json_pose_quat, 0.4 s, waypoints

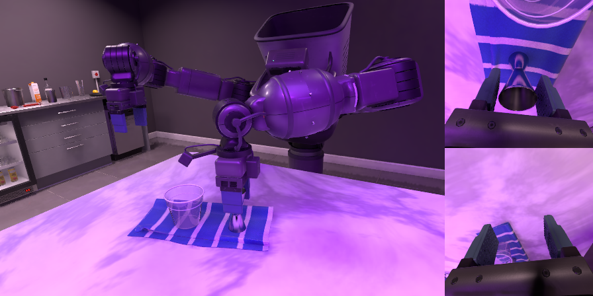R 785 -236 193, -1 -1 -100, -99 -17 1, 69. L 820 130 69, 0 1 -100, -95 -30 0, 53. Camera 1250 420 348, -77 -57 -30, -58 81 -6
{"right": {"position": [0.785, -0.236, 0.193], "rotation": [0.005, 0.764, -0.646, 0.001], "gripper": 0.069}, "left": {"position": [0.820, 0.130, 0.069], "rotation": [0.003, -0.806, 0.592, 0.002], "gripper": 0.053}}

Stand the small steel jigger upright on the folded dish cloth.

{"right": {"rotation": [0.001, 0.764, -0.645, 0.003]}, "left": {"position": [0.820, 0.130, 0.075], "rotation": [0.002, -0.807, 0.590, 0.004], "gripper": 0.062}}
